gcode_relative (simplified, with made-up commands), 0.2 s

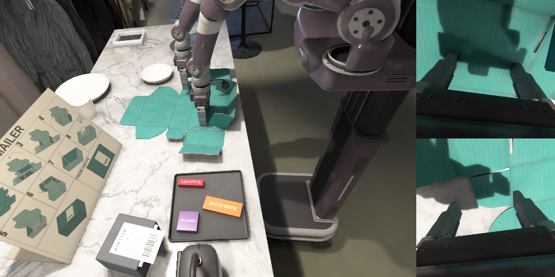R 565 -175 43, 0 5 -100, 3 100 5, 90. L 467 26 15, 0 0 -100, 2 100 0, 94. Base. Camera 325 761 663, 13 -68 -73, -99 -10 -8

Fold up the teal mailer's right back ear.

T1 G91 G1 X1.3 Y6.5 Z-2.3
